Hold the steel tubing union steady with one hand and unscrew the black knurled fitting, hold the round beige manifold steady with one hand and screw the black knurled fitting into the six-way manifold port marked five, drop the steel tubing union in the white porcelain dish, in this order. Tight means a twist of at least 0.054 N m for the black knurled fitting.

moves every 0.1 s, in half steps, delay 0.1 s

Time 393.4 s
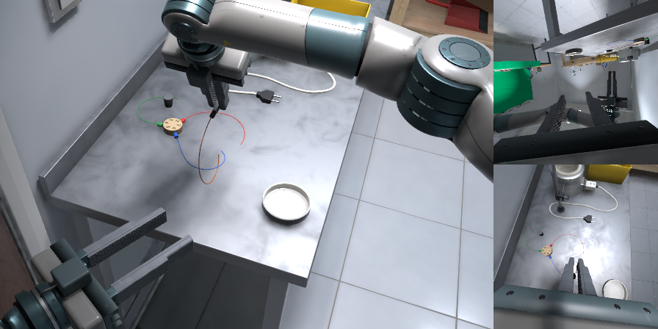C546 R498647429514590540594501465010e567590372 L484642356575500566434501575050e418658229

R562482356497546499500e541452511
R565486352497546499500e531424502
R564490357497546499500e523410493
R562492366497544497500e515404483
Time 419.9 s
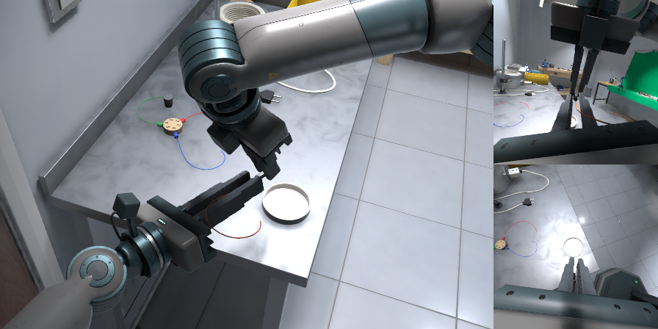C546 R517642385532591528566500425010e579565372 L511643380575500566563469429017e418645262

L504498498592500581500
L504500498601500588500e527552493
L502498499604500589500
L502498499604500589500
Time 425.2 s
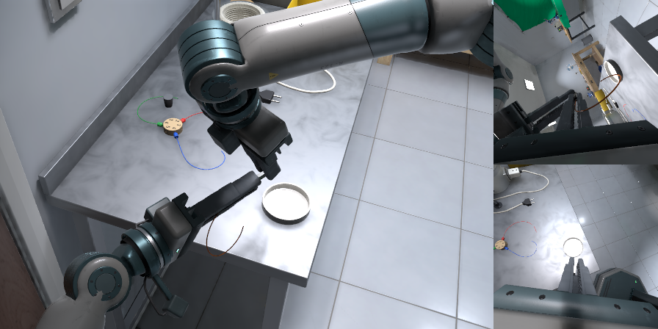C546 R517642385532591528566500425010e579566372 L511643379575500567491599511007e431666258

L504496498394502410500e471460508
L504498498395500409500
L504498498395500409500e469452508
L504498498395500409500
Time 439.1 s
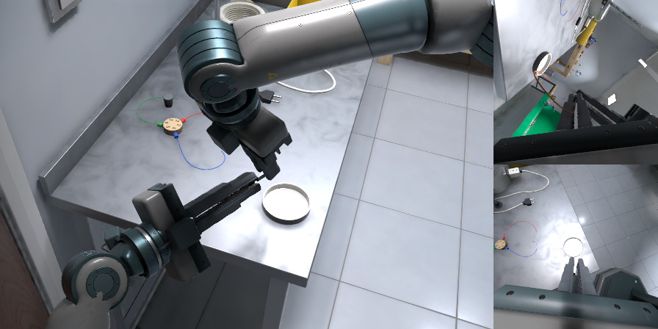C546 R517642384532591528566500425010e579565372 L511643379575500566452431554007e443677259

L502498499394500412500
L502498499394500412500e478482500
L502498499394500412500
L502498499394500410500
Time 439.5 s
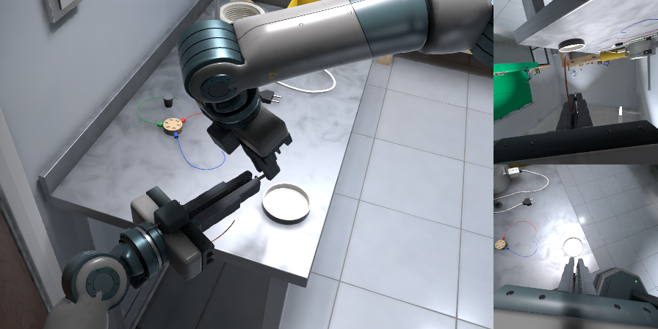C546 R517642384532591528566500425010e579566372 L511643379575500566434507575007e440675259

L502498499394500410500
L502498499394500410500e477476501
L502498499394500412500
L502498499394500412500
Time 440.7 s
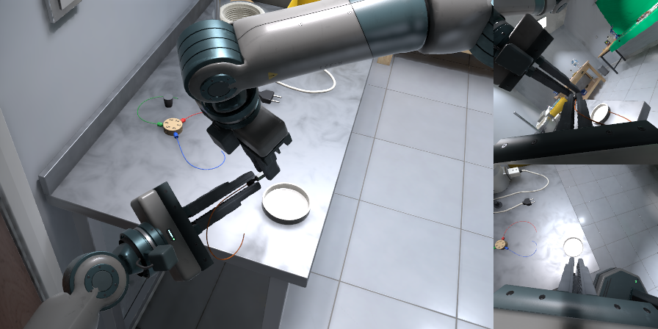C546 R517642385532591528566500425010e579566372 L511643379575500566556553436007e426659259

L504498498395500409500
L502498499403500417500
L502498499433500443500
hold
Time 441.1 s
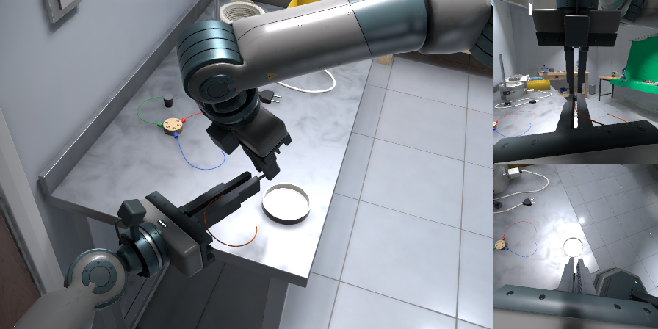C546 R517642384532590528566500425010e579566372 L511643379575500566564476427007e421651260

hold
hold
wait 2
L501498497
L498498494
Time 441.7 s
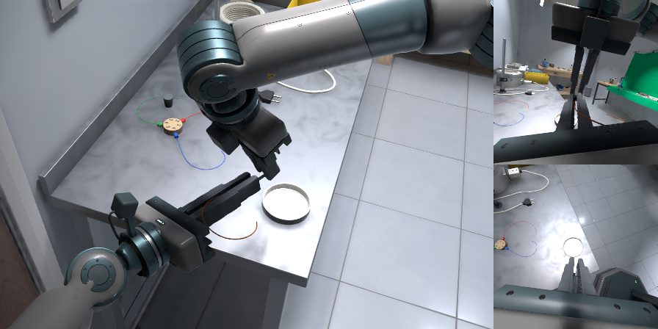C546 R517642384532590528566500425010e579566371 L511643379575500566562465430007e420649260

L497498493
L497498493
L497498493
L498498494
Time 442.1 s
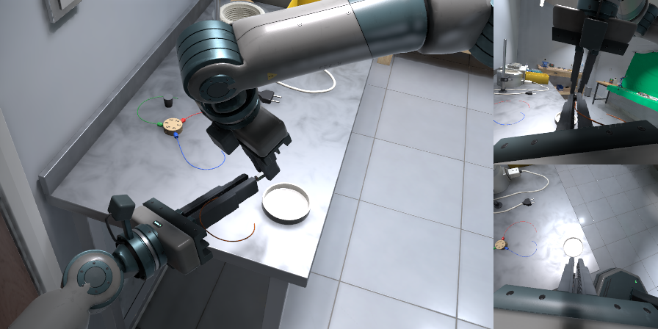C546 R517642384532590528566500425010e579566372 L510643378575500566562465430007e419649259

L498498496
hold
hold
hold
R519502516 L483498481
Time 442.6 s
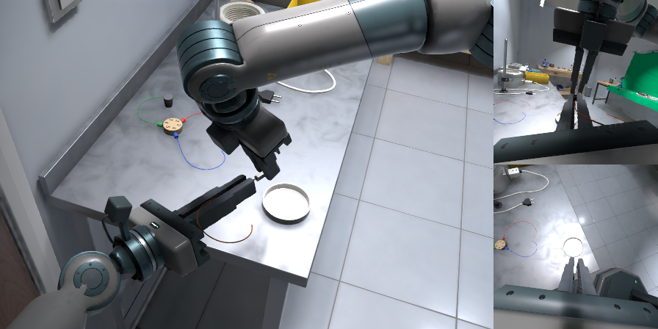C546 R517642384532590528566500425010e579566372 L509643378575500566562466430007e419649258

R536508535 L460498460
R552522559500504500500 L430498436
R558538578500508500500 L411496420
R562552593500512500500 L397498408e477504380
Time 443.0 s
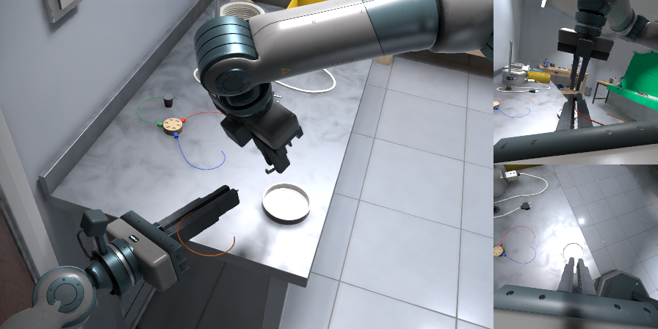C546 R524646393533591527564500424010e585568375 L499643369575501567563465430007e416650246

R564562603500512500500 L391498402e479496377
R566566607501512502500 L393498403
R568566608503512501500 L402496409
R568566608503512501500 L419496425e497496415
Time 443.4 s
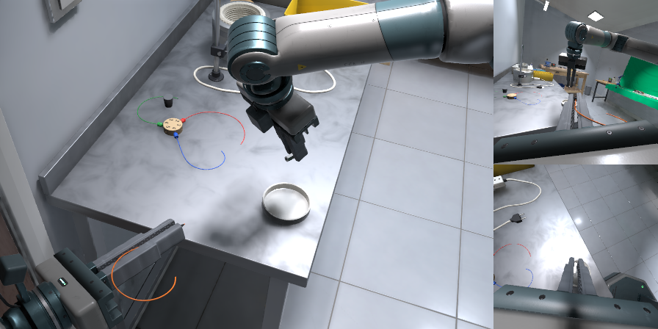C546 R533655409535591524559499419010e591574378 L482643354575501567563465430007e413648229

R566566607503512501500 L440496443e505506438
R561566600503512501500 L465498467
R554564590502510499500
R543560567502506499500
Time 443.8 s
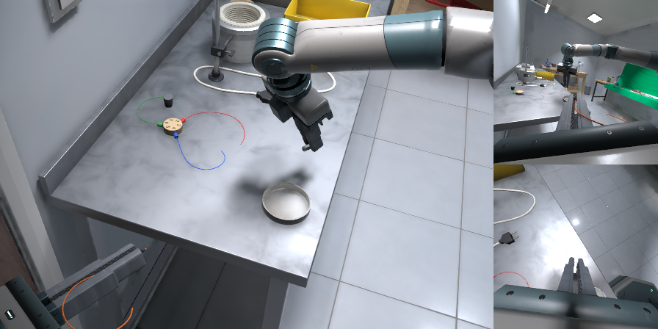C546 R544667428536591522552499415010e596584381 L472643345575501566562466430007e412648216

R530558546
R517548525503502501500
R510538513
R504522505 L501498497
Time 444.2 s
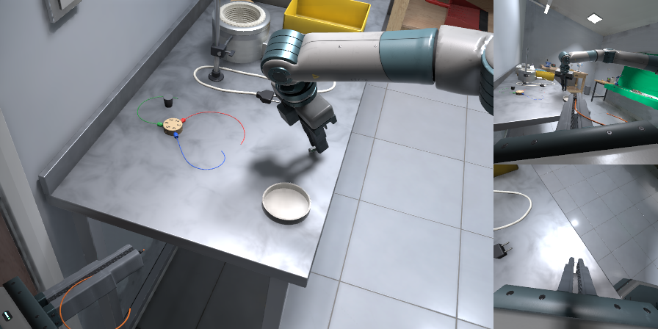C546 R548678436537590521550500414010e595593381 L472643345575500566562465430007e413648215

hold
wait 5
R502498499
hold
hold
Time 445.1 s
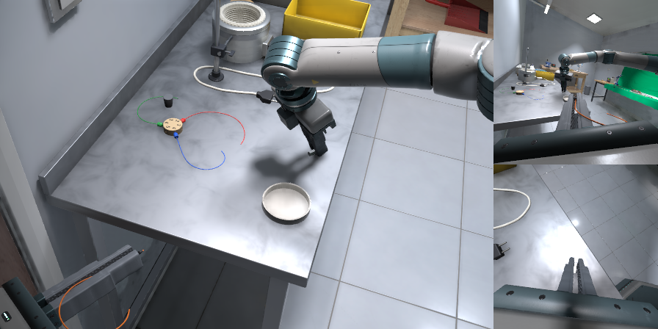C546 R548679436537590521550500414010e595593381 L471643345575500566562465430007e413648215

R501498497500500500515
hold
hold
hold
R502484499
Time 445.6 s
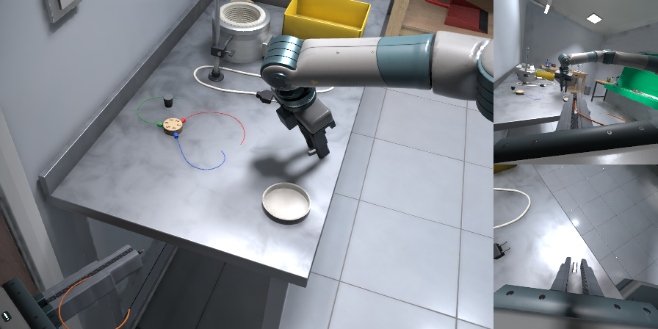C546 R548679436537590521550500414025e595594381 L471643345575500566562465430007e413648215

R502460499
R494438500502506506507
R479426502506516515500
R457436505509530527508
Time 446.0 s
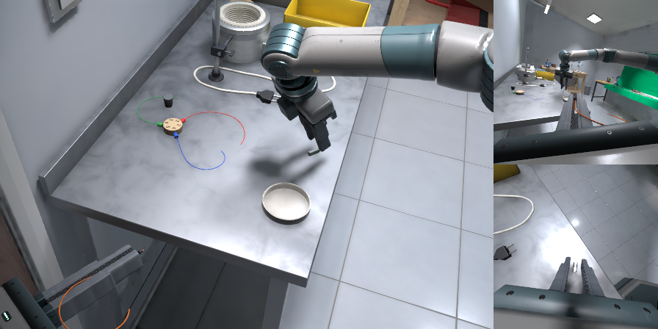C546 R547673437536591521549501413032e595590381 L472643345575500566562465430007e413648215

R434460508513546538500
R419484509516556545504
R411498511520560548500
R408500512521560550503e482506499
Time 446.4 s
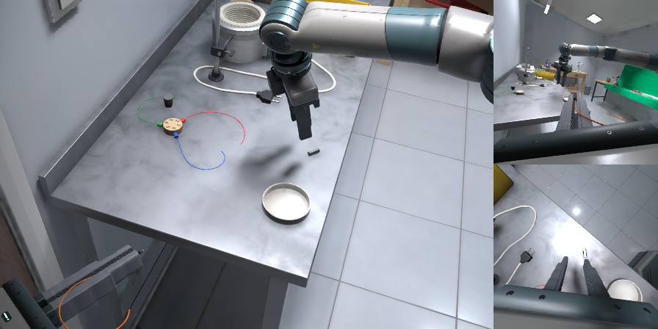C546 R536666438521595521521517404039e595587381 L471643345575500566562465430007e413648215

R408500512521560550500e484506498
R408496514519560551503e487514499
R408498514519560551500e487520499
R407498517519560551504e481518497
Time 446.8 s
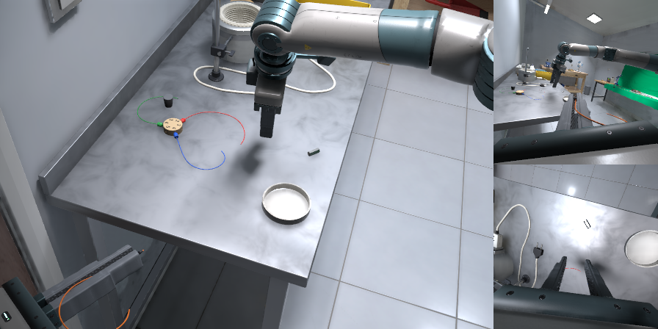C546 R519666440502596528479528406045e593588381 L471643344575500566562465430007e413648215

R405496517521560552500e477518497
R405494517521560552503e465518495
R405494515521560552500e458520492
R407494517521562550503e449528486
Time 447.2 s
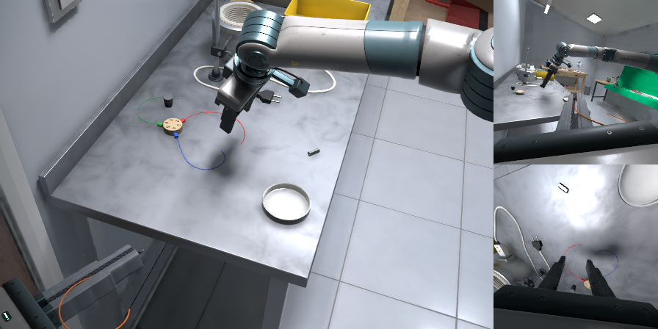C546 R502666443486590542439525425052e589591380 L472643345575500566562465430007e413648215

R406494519521562550500e436532481
R407494521520558548504e425534475
R406498519518552544500e411536467
R414500518514540535500
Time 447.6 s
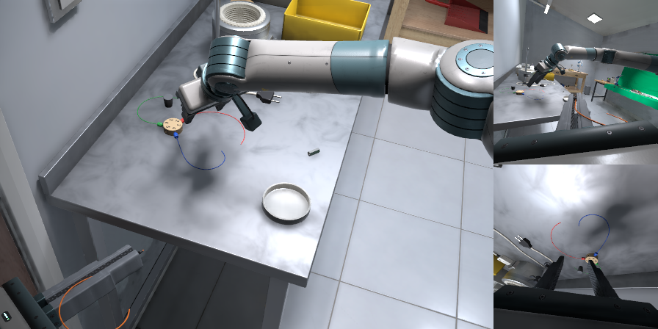C546 R486666447480579557411510455059e579595377 L472643345575500566562465430007e413648215

R426506515509524522500
R446508511506512510500
hold
R492500501
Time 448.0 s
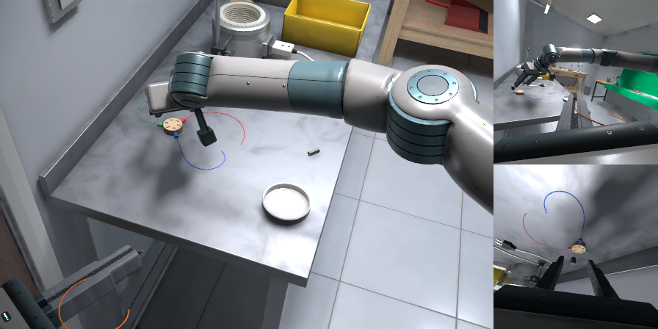C546 R472667449479574564405500469059e563601369 L471643345575500566562465430007e413648215

hold
hold
hold
R502514499500500500496
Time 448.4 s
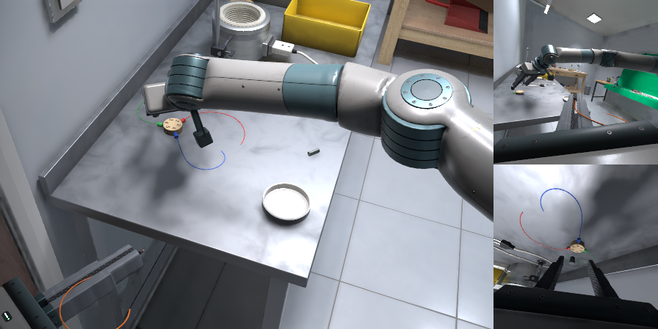C546 R472667450479573565405500469059e562602369 L472643345575500566562466430007e413648215

R503532501500500500493
R503546503
R503548503
R504542500
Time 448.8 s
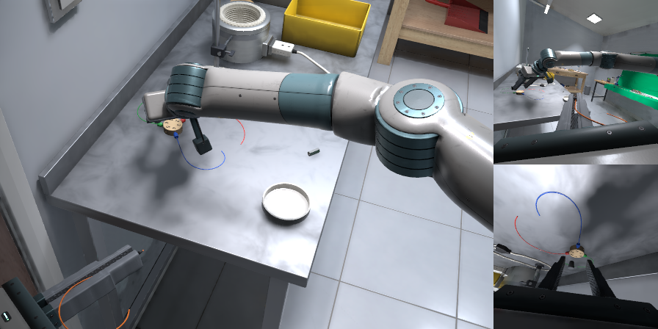C546 R472673450479573565405500469052e561605368 L471643344575500566562465430007e413648215

R504532498
hold
R504506498
hold
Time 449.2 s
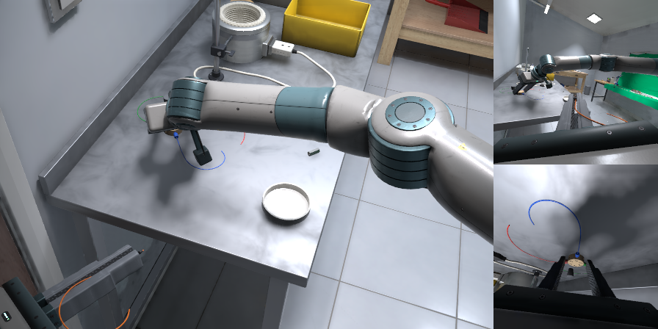C546 R472678450479573565405500469052e560609367 L472643345575500566562465430007e413648215

R504498498
R504498498500500500460
R503498497500500500460
R503498497500500500460
R503496497500500500490
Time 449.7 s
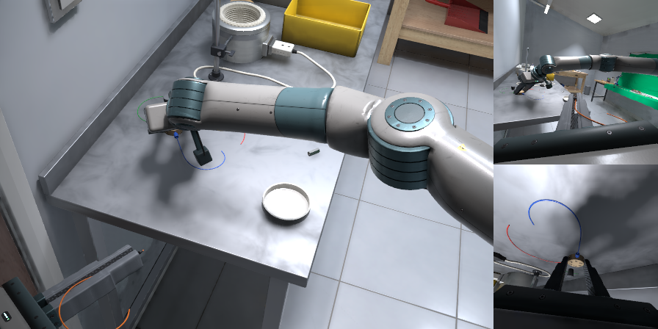C546 R472679451479573565405500469039e560609367 L472643345575500566562465430007e413648215

R504496498500500500490
R504496498500500500490
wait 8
R504496498501492502500
R504494498501484502500
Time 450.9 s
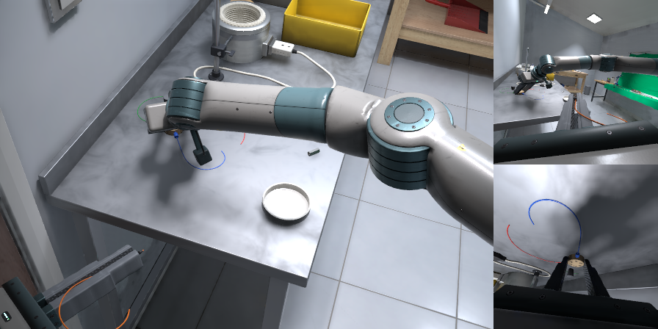C546 R472678451479573565405500469039e559609367 L471643345575500566562465430007e413648215

R504492500500476500500
R504492500500470500500
R502492499500466500500
R502492499499464503500
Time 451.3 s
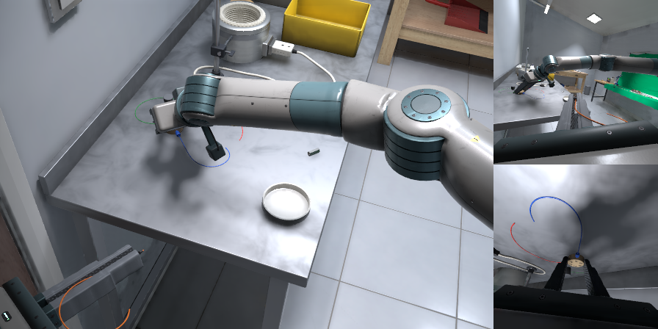C546 R472678451469573560412501453039e567608372 L472643345575500566562465430007e413648215

R501494497498462501500
R502494495498460501500
R504494488500458500500
R507492475501458502500
